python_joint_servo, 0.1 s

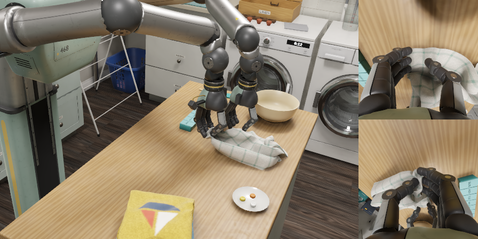R joints 108 -10 -119 67 -67 25 7, 580 80 75, 6 -2 -100, -95 31 -7, 1, tips 0 -7 142, 23 7 145, 0 12 147, -23 8 145. L joints 106 26 -125 75 -68 22 -53, 625 238 35, -3 1 -100, 98 -20 -3, 26, tips 0 23 145, 23 -21 146, 0 -21 147, -23 -21 147. Torso joints 742. Base. Camera 915 -909 708, -36 79 -50, 89 44 6
right.servo_j([1.894, -0.182, -2.073, 1.171, -1.174, 0.437, 0.123])
right.gripper.move(0.001)
right.move_thumb(0.000, -0.007, 0.142)
right.move_index(0.023, 0.007, 0.145)
right.move_middle(0.000, 0.012, 0.147)
right.move_ring(-0.023, 0.008, 0.145)
left.servo_j([1.845, 0.446, -2.182, 1.302, -1.186, 0.380, -0.925])
left.gripper.move(0.026)
left.move_thumb(0.000, 0.023, 0.145)
left.move_index(0.023, -0.021, 0.146)
left.move_middle(0.000, -0.021, 0.147)
left.move_ring(-0.023, -0.021, 0.147)
torso.move(0.742)
base.move(0.000, 0.000, 0.000)

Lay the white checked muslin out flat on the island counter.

right.gripper.move(0.000)
right.move_thumb(0.000, -0.003, 0.141)
right.move_index(0.023, 0.006, 0.145)
right.move_middle(0.000, 0.007, 0.145)
right.move_ring(-0.023, 0.007, 0.145)
left.servo_j([1.832, 0.446, -2.183, 1.299, -1.176, 0.370, -0.924])
left.gripper.move(0.047)
left.move_thumb(0.000, 0.035, 0.145)
left.move_index(0.023, -0.033, 0.146)
left.move_middle(0.000, -0.032, 0.147)
left.move_ring(-0.023, -0.033, 0.147)
